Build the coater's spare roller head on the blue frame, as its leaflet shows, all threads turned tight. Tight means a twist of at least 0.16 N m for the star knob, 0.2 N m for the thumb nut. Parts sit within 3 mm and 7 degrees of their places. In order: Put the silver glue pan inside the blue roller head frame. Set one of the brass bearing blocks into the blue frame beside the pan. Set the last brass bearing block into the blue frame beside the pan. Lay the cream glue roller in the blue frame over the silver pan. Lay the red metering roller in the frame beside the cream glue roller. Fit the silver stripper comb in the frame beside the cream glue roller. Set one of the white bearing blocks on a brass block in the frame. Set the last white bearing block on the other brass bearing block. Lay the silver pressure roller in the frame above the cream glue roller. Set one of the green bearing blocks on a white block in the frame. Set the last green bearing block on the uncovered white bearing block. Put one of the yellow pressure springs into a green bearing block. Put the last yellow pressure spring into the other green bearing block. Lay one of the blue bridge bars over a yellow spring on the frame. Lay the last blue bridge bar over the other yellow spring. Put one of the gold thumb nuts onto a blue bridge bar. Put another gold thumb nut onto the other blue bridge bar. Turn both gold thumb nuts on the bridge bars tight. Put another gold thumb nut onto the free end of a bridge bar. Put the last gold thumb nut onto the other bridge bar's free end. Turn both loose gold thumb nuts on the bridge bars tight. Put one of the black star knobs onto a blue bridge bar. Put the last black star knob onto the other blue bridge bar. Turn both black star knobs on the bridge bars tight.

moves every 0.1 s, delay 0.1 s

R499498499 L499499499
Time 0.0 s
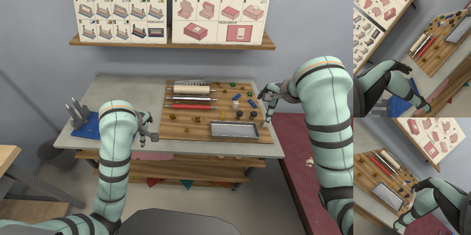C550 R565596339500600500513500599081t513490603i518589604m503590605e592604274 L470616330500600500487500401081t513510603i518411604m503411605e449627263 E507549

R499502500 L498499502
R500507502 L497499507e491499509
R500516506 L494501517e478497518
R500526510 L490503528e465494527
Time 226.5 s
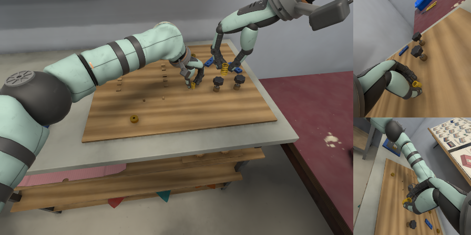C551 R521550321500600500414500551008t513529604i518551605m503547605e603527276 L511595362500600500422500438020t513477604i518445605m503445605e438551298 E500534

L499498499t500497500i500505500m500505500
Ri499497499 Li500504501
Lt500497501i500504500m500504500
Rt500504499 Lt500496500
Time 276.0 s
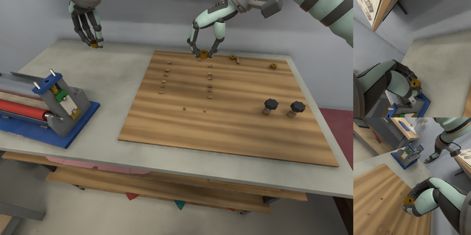C551 R512555343500600500401500516018t513524604i517555605m503554604e583537291 L442554357501600499585499448018t513476605i518446605m503445605e413514286 E500534

R488489488500489500500 L495495503501495501500t500498499m500500499
R495494494 L499497500i500502500
R499497497 Lt501494499i500504499m500501500
R500498498 Lt501489498i499507499m500503500
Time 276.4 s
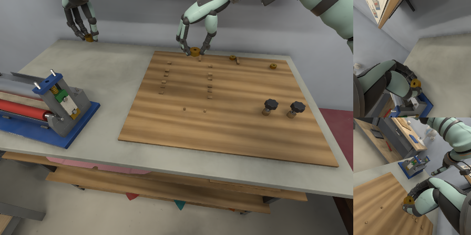C551 R507552339500600501400500502018t513524604i517555605m503554604e578534293 L439552358500600500589500454020t513477604i518445605m503445604e415514286 E500534

Lt501486496i499510497m500504499
hold
Lt500492498i500507498
R501499499 L501498499t500496499i500504499m500502499
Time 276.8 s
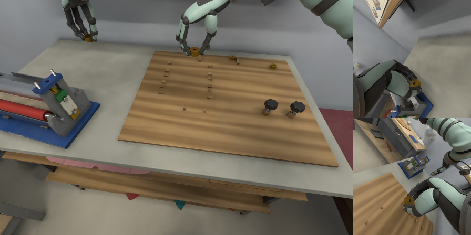C551 R507552339500600500400500502018t513524604i517555605m503554604e578534293 L439552358500600500589500454017t513475604i517446605m503445605e415514286 E500534

Lt500497499
R501499499t500511497i500492498 Li500503499m500501500
Lt500496499
L500498498t500495499
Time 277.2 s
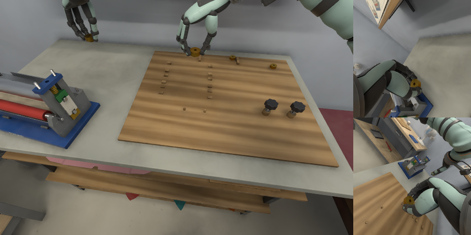C551 R507552339500600500400500502018t512524604i517555605m503554604e578534293 L439552359500600500589500454019t513477604i518446605m503445605e416514286 E500534

Lt500494499i500504499
B499502500
B498509500
Lt501494499m501502499 B496519500
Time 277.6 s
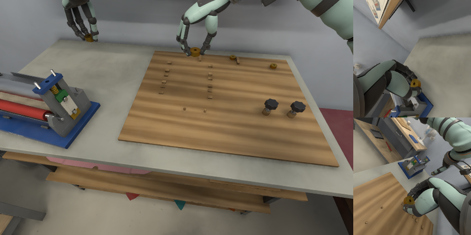C551 R507552339500600500400500502018t512524604i518555605m503554604e578534293 L439552358500600500589500454019t513477604i518446605m503445605e415513286 E500534

B493530500
Lt501495499 B491539500
B490547501
Lt500496499i499503499 B488554501
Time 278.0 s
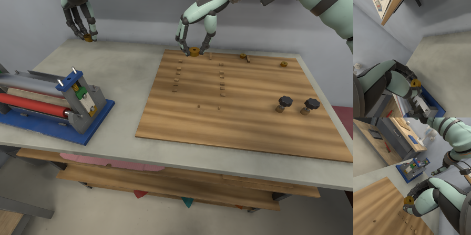C551 R507552339500600500400500502018t512524604i518555605m503554604e580534293 L439552358500600500589500454018t513477605i518446605m504445605e417513287 E500534

Lm500501500 B487558500
B486562500
Lt500495499 B486564501
Lt501494499i500504499 B485564501
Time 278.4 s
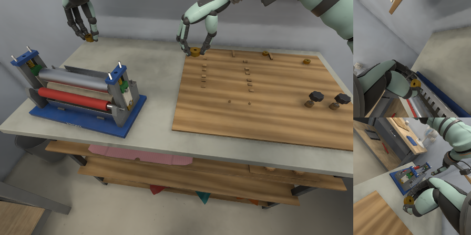C551 R507552339500600500400500502018t512524604i518555605m503554604e582534293 L439552358500600500589500454019t513477604i517446605m504445605e419513287 E500534

B485563501
B487560500
Lt500495499 B488555500
Lt500496499i500503499 B489549501
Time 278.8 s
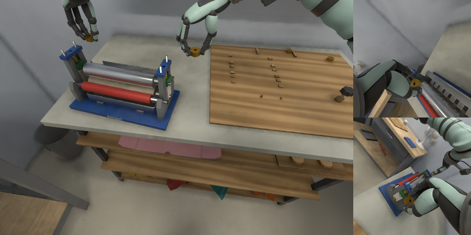C551 R507552339500600501400500502018t512524604i518555605m503554604e582535294 L440552359500600500589500454019t513477605i518446605m504445605e419514287 E500534

B490542501
B493533500
B495523500
B497513500
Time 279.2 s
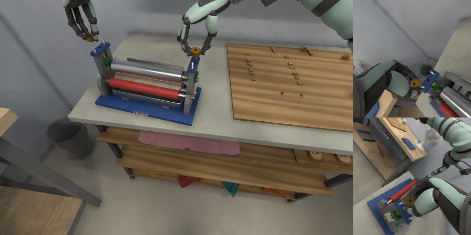C551 R508552339500600501400500502018t512524604i518555605m503554604e581535294 L440552359501600500589500454019t513477605i518446605m504445605e418514287 E500534

Lt501495499
hold
hold
hold
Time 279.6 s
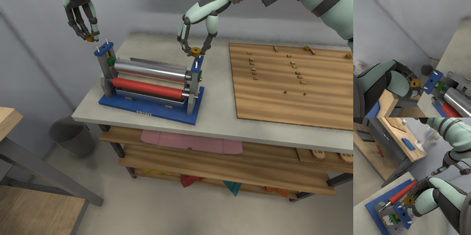C551 R507552339500600500400500502018t512524604i518555605m503554604e578535293 L440552359500600500589500454019t513477605i518446605m504445605e416513286 E500534

L498498498500500500500
hold
hold
hold
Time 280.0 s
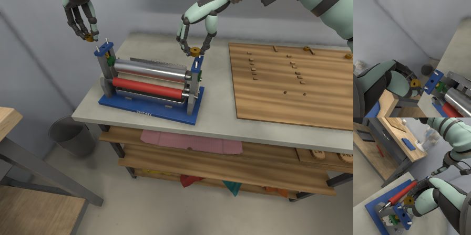C551 R507552339500600500400500502018t512524604i518555605m503554604e579534293 L440552359500600500589500454019t513477605i518446605m504445605e416513287 E500534

R501499499500495500500t502511497 L501499499500495500500
R501500499500488500500 L502500499500489500500
R502501500500481500500 L503502499500483500500
R504503500500477500500 L503503499500480500500
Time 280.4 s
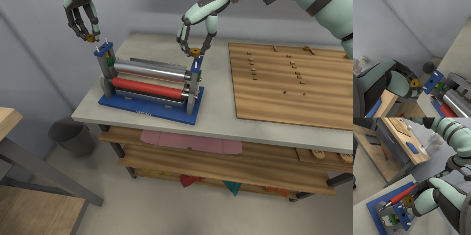C551 R508552339500600500401500489018t512524604i518555605m503554604e577535294 L440553359500600500593500464019t513477605i518446605m504445605e419513287 E500534

R503504500500482500500 L503503498500485500500
R501504499500489500500 L502503498500493500500t500494499i500504500m500502499
Lt500495499
R500499498
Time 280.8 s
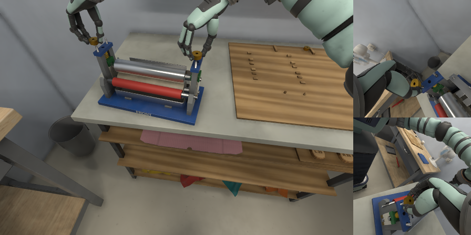C551 R508555340499600500406499466018t512524604i518555605m503554604e570536295 L441555359500600500598500482019t513477605i518446606m504445605e426513289 E500534

Lt500496499i499503499
Lm500501500
R500499499500500499500 L500499498501499501500t500497499
R500501499500500498500 L500500499502499502500i500502499
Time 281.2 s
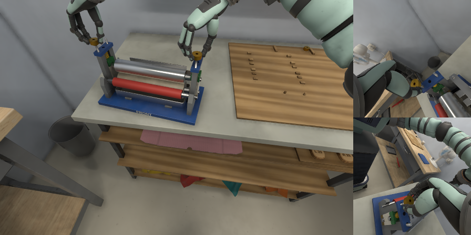C551 R509555340500600500406500466018t512524604i518555605m503554604e570536295 L441555359500600500598500482019t513477605i518446606m504445605e426513289 E500534

R501503498499500498500 L500501499502500502500t500497500m499500500
R501506498 L500504498
R500507498 L500506498501500501500t500495499i500503499
R500507499 L500507499m500501500
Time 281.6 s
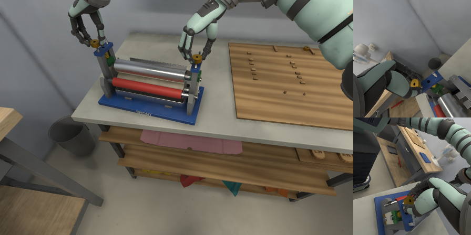C551 R509557340502600499406501466018t512524604i518555605m503554604e570537296 L441557359498600502598503482019t513477605i518446605m503445605e426513289 E500534

R500505499 L500505499
R500502498 L500502498t500496499
Li500503500
hold
Lt500495499m500502499
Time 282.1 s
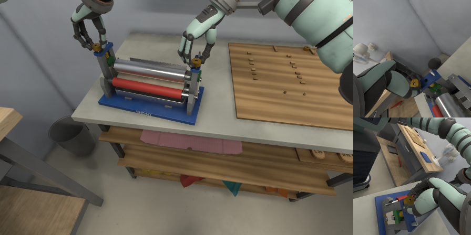C551 R509559340502600499406501466017t512525604i518555605m503554604e570538296 L441559359497600502598503483019t513477605i518446606m503445605e425514290 E500534

R501499498500501500500 L500499498500501500500t500496499m500501499
R500499498500506500500 L500499498500506500500t500497499
R500499499500513500500 L500499498500512500500i499502499
R500499498500523500500 L500499498500523499500
R500499498500533500500 L500499498500533499500i499503499
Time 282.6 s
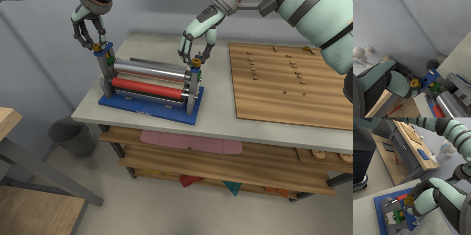C551 R509559340502600498403501476017t512525604i518555605m503554604e573539295 L441559359497600503596503473019t514477604i518446606m503445605e422515289 E500534

R500499499500542499500 L500499498500542500500t499493499i500506499m501502500
R500499499500549500500 L500499498500548500500t499489498i500509498m501503500
R500499499501551500500 L500499498500551499500t499488497m501504499
R500499499501551500500 L500499498500552499500t499491498i500507498m500503499
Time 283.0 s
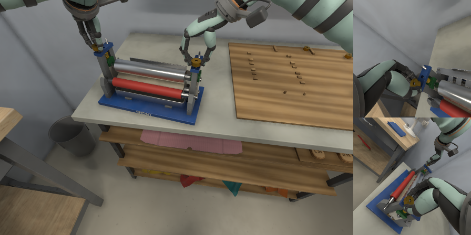C551 R509559340501600497407502536017t512525604i518555605m503554604e585536291 L441559359499600503564503423018t514476604i518446606m504445605e404520285 E500534

R499500500500551500500 L499499498500552499500t499495499i499506499
R500499500500551501500 L499499498500552499500t499497499i499505499m500502499
R500499500500552501500 L499499498500552499500t499498499i499504499
R500499500500552500500 L500499498500551499500t499498499
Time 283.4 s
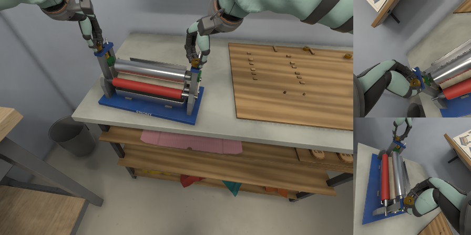C551 R508560340499600497459502591017t512524604i518555605m503554604e585524288 L441559359502600502490502401018t513475604i518445606m503445605e390530279 E500534

R500499500500552500500 L500499499500551499500t499499500i500504499m500502500
R500499500500552500500t503512496m500499500 L499499499500552499500
R501499500500552499500 L500499499500552499500i500503499
R501499500500551499500 L500499499500550500500t500499500
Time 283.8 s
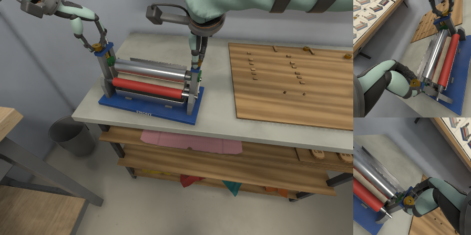C551 R508560340497600499536502593018t512524604i518554605m503553604e570510287 L441559359503600500423502437019t513476605i518445606m503444606e392538282 E500534

R501499500500542500500 L500498499501542500500m500501499
R501499500500531500500 L501499498501531500500e547497523
R501499499500517500500 L502499498500517501500
R500499499
